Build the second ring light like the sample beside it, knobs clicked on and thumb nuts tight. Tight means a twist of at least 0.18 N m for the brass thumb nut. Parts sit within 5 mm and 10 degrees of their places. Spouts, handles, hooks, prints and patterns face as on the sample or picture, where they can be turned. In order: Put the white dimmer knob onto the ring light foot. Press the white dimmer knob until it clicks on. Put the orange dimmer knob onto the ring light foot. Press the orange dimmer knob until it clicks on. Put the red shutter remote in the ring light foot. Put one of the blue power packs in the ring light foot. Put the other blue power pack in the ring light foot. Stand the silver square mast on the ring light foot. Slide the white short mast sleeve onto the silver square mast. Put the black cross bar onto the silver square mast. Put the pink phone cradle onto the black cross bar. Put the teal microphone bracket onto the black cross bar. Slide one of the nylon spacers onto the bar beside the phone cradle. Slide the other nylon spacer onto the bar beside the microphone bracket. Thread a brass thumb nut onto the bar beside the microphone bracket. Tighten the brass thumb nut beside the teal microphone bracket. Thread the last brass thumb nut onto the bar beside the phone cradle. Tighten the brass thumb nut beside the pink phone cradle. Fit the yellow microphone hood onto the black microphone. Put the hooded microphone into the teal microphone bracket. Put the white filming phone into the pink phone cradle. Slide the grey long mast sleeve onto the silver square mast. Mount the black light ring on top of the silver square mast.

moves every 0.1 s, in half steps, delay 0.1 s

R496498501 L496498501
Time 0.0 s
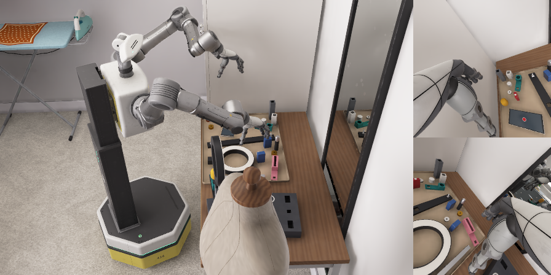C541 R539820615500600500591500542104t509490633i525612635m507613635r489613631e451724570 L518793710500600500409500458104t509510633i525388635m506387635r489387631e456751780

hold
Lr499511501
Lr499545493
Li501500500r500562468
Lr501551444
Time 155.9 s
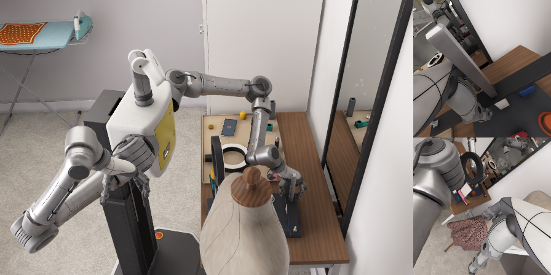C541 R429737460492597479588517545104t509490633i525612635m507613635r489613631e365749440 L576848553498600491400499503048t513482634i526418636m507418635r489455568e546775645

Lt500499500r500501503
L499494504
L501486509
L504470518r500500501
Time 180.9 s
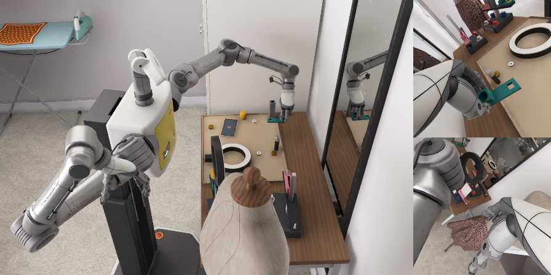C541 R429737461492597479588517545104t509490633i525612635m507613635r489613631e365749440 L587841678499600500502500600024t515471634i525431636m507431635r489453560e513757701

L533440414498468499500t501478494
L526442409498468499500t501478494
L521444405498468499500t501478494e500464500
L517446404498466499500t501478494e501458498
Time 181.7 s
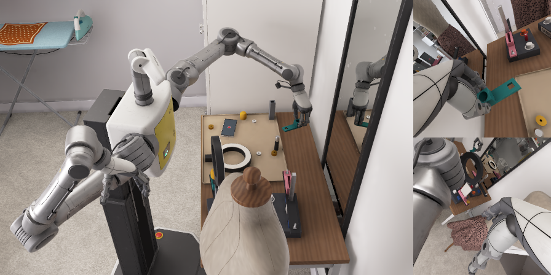C541 R429737461492597479588517545104t509490633i525612635m507613635r489613631e365749440 L596819639498600498454500589024t515471634i525431636m506431635r489453560e514742700

L506452400498464499500t500478494
L502452399498462499500t500478494
L500454398497462501500t500478493
L500456398497464501500t500478493
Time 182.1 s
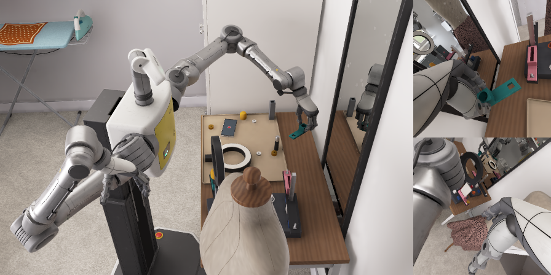C541 R429737461492597479588517545104t509490633i525612635m507613635r489613631e365749440 L598809617498600497432501574024t515471634i525431636m506431635r489453560e519739695

L499456400497464501500t500478494e542502460
L498458397498464499500t500479494i499513496e547500451
L498460397498464499500t500478494
L496462397500466500500t500478494
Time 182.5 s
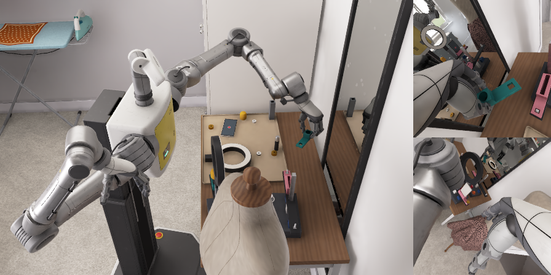C541 R429737461492597479588517545104t509490633i525612635m507613635r489613631e365749440 L598801596498600496416501554024t515472634i526431636m507431635r489453560e528739685

L492466395499466502500t500478493i498512496
L491470395497468501500t500478493m500509497
L489476394498470499500t500478493
L485484393500470500500t500478493e552500402
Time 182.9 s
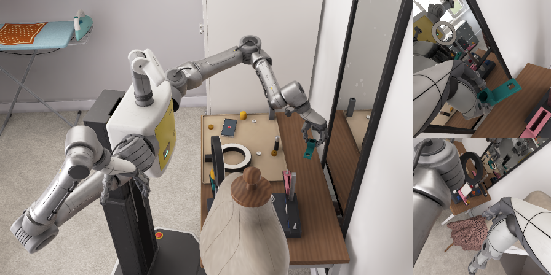C541 R429737460492597479588517545104t509490633i525612635m507613635r489613631e365749440 L597795573498600495406500533024t515471634i526431636m507430635r489453560e540741668

L480490393500472500500t500479493e547498391
L475504396500474500500t500479493e539508395
L470520400500476500500t500479494e532516391
L462534408498480499500t500478494
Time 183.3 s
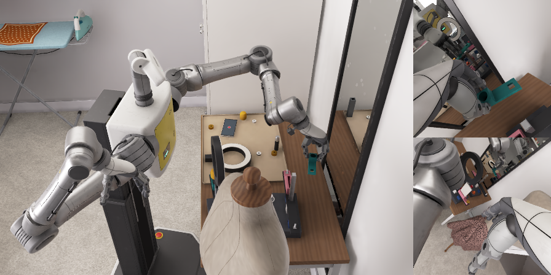C541 R429737460492597479588517545104t509490633i525612635m507613635r489613631e365750440 L592796551499600495401500514024t515471634i526431636m507431635r489453560e549741646

L457552419498484499500t500478494
L454566433500490500500t500478494
L452576443t500478493
L452584449t500478493e502554441
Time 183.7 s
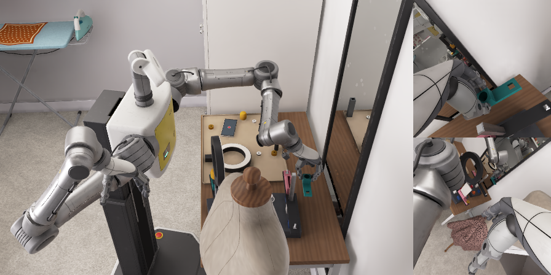C541 R429737460492597479588517545104t509490633i525612635m507613635r489613631e365749440 L583809535499600495400499505024t515472634i526431636m507431635r489453560e551751629

L455584452498500499500t500478493e498552444
L462578459t500478494
L468568470t500479494
L481548483t500478494
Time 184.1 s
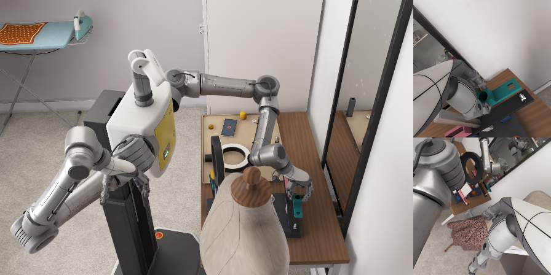C541 R429737460492597479588517545104t509490633i525612635m507613635r489613631e365749440 L575826526499600494400499505024t515472634i526431636m507431635r489453560e551762619

L491530495t500478493
L496514501t500478493
Lt500478493
Lt500478494
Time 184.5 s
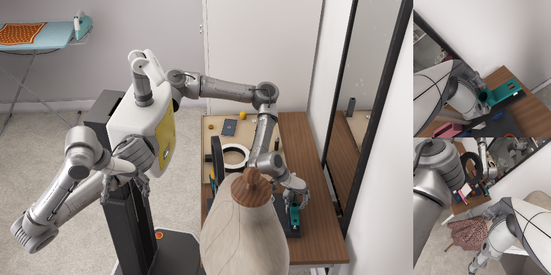C541 R429737460492597479588517545104t509490633i525612635m507613635r489613631e365749440 L574830524499600494400500505024t515472634i526431636m507431635r489453560e550765618

Lt500479494
Lt500479494
Lt500478494
L499498504t500478494
L498498506t500478493
Lt500478493
Lt500478493
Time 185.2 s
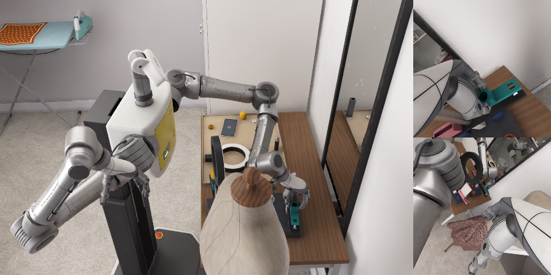C541 R429737460492597479588517545104t509490633i525612635m507613635r489613631e365749440 L574830525499600494400500505024t515472634i526431636m507431635r489453560e550765618

Lt500478494
Lt500479494
Lt500478494m499509496
L499500504500498500500t500478494
L499504504501498498500t500478493
L499506504501498498500t500478493
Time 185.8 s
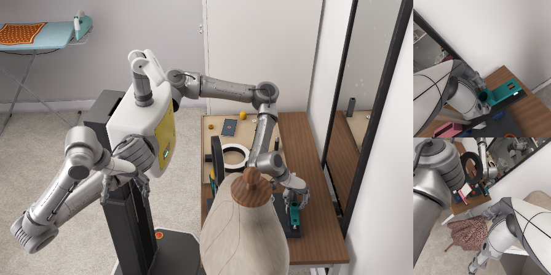C541 R429737460492597479588517545104t509490633i525612635m507613635r489613631e365749440 L574830525499600494400500504024t515472634i526432636m507431635r489453560e550765618

L499508502501496498500t500478493
L499508502t500478493
L499510502t500478494
L499510504499500497500t500478494
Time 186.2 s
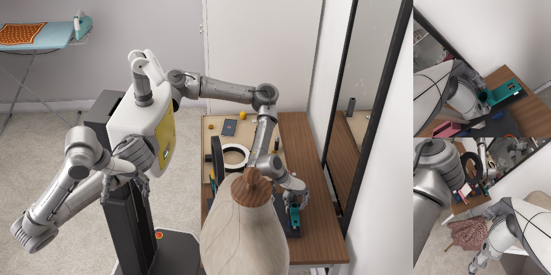C541 R429737460492597479588517545104t509490633i525612635m507613635r489613631e365749440 L574833525501600495400501503024t515472634i526432636m507431635r489453560e550767617

L497510503t500478494e499502496
L497508501t500478494
L498508499t500478493
L497510501t500478493
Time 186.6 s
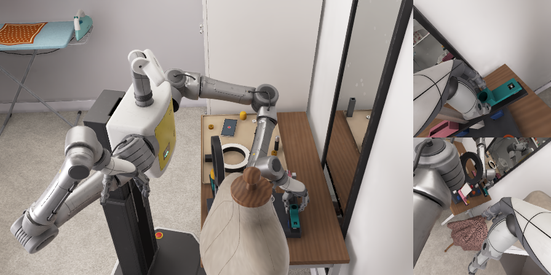C541 R429737460492597479588517545104t509490633i525612635m507613635r489613631e365749440 L574835525502600494400502503024t515472634i526432636m507431635r489453560e549768617

L499510502t500478494
L499508502t499478494
L499508502t499478494
L499510502t499478493
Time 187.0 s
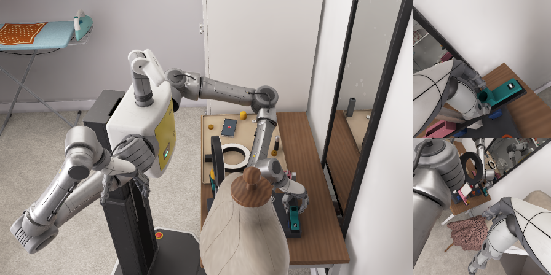C541 R429737460492597479588517545104t509490633i525612635m507613635r489613631e365749440 L574837525501600494400502503024t515472634i526432636m507431635r489453560e549769617

L499508502t499478493
L497506503t499478493
L497506503t499478494
L497506501t499478494
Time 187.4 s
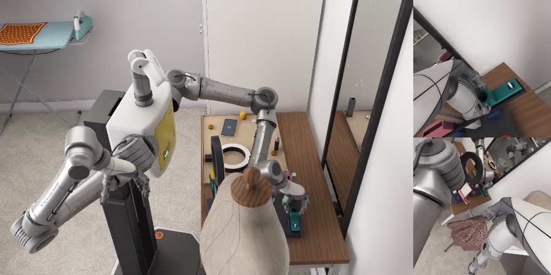C541 R429737460492597479588517545104t509490633i525612635m507613635r489613631e365749440 L574839525502600494400502503024t515472634i526432636m507431635r489453560e549771616

Lt499478494
Lt499478493
Lt499478493
Lt499478493
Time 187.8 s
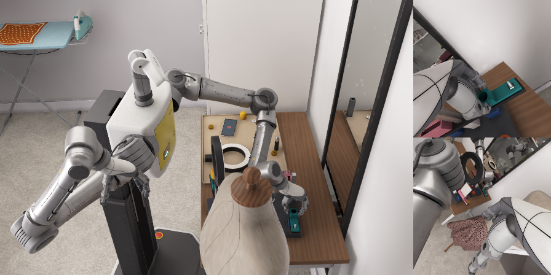C541 R429737460492597479588517545104t509490633i525612635m507613635r489613631e365749440 L574840524502600494400502503024t515472634i526432636m507431635r489453560e549771616

L499498504t499478494
Lt499489497i499506498m500504498
Lt500500501i500501500m500501500
Lt500501500i500499500m500499500
hold
